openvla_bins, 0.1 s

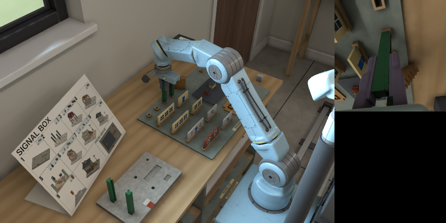R -19 -110 1531, 0 74 68, -80 -40 44, 15. Base. Camera 1062, 0 -73 -68

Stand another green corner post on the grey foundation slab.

128 122 123 128 128 128 29 128 128 128
